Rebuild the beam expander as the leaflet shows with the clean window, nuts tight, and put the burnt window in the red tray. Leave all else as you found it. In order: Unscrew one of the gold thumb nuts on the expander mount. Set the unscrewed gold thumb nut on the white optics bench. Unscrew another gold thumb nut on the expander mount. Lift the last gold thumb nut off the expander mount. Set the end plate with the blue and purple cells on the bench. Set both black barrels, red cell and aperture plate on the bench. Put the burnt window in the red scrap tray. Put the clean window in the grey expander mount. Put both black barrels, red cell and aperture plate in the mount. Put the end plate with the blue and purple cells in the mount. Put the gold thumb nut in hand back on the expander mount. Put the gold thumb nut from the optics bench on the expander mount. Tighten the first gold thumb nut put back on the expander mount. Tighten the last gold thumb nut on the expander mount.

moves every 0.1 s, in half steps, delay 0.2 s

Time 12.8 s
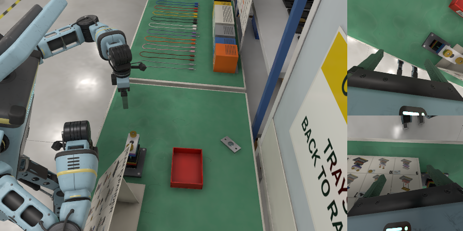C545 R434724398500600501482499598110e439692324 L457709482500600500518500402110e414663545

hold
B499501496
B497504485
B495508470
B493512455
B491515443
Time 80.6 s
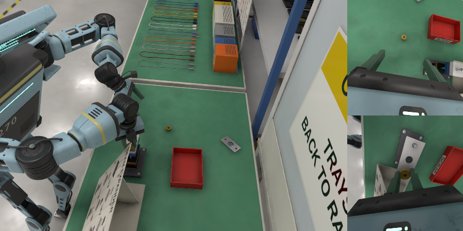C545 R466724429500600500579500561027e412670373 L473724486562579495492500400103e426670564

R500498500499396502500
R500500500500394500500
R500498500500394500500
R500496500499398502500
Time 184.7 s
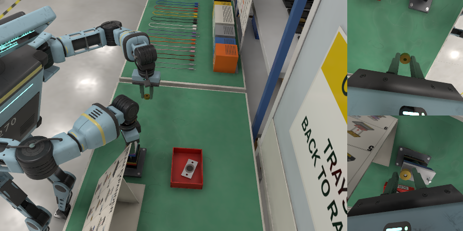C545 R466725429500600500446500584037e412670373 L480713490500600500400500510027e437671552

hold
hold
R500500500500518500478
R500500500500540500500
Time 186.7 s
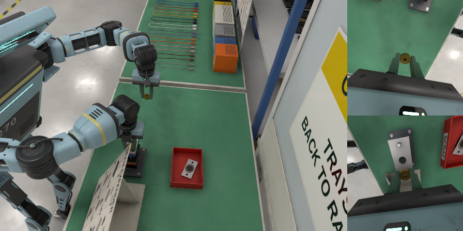C545 R466725429499600500598501481025e412671374 L480712490500600500400500510027e437671552

R501500498499588497500
R501500498499586497500
R501500498499586497500
R501500498499588497500
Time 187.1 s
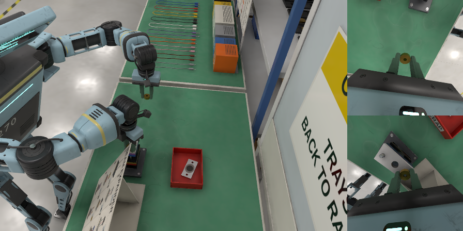C545 R466725429499600500567501426025e412671374 L480712490500600500400500510027e437671552

R501500498499588497500
R501500498499586497500
R501500498500586500500
R501500498500586500500
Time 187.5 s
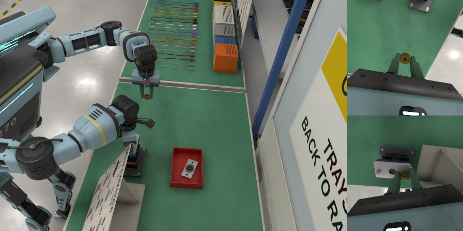C545 R466725429500600500508500400025e412671374 L480712490500600500400500510027e437671552

R501500498500570500500
R501500498500550500500
R501500498498528499500
hold
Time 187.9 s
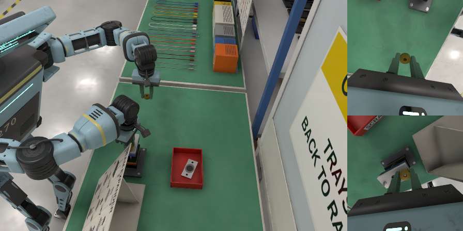C545 R466725429499600500458500409025e412671374 L480712490500600500400500510027e437671552

hold
R501500498500476500512
R501500498500448500500
R501500498498418499500
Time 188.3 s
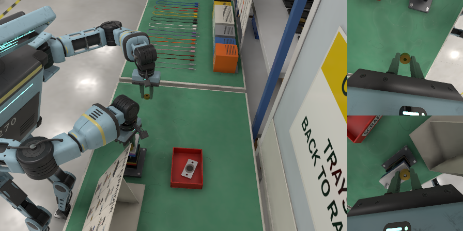C545 R466725429499600500460500408026e412671374 L480712490500600500400500510027e437671552

R500500500498396499500
R499500502500386500500
R499500502499386502500
R500500500499386502500
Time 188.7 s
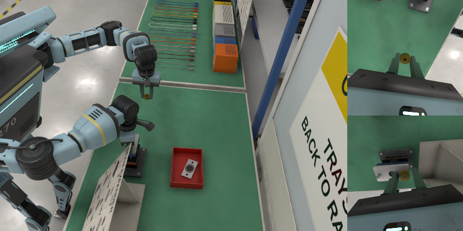C545 R466725429500600500529500404037e412671373 L480712490500600500400500510027e437671552

R502500501499386502500
R500500500500386500500
R499500502500386500500
R500500500499384502500
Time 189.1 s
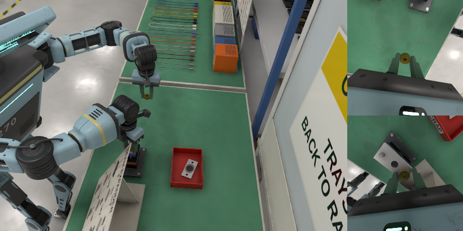C545 R466725429500600500591500459037e412671374 L480713490500600500400500510027e437671552

R500500500499384502500
R500500500499386502500
R500500500500386500500
R500500500500386500500
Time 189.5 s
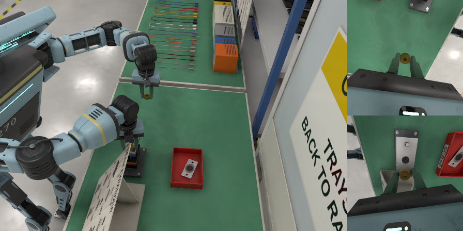C545 R466725429500600500591500541037e412671374 L480713490500600500400500510027e437671552

R500500500499386502500
R500500500499384502500
R500500500500390500500
R500500500500410500500
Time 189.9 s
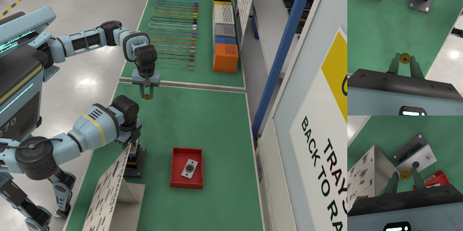C545 R466725429500600500529500596037e412671374 L480712490500600500400500510027e437671552

R500500500499434502500
R500500500499464502500
R500500500500488500500
hold
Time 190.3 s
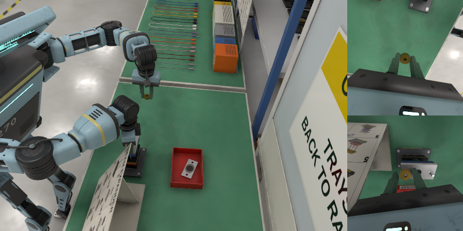C545 R466725429500600500479500598037e412671374 L480712490500600500400500510027e437671552

hold
R500500500500518500478
R500500500500538500500
R500500500500560500500
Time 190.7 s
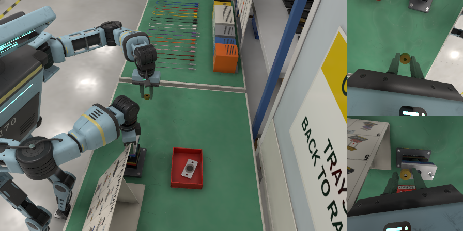C545 R466725429500600500483500598032e412671373 L480712490500600500400500510027e437671552

R501500498498578499500
R501500498499584497500
R501500498501586498500
R501500498500586500500
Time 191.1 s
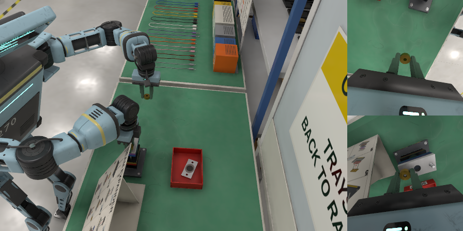C545 R466725429500600500534500594026e412671373 L480712490500600500400500510027e437671552

R500500500500586500500
R500500500501586498500
R500500500501586498500
R500500500501586498500
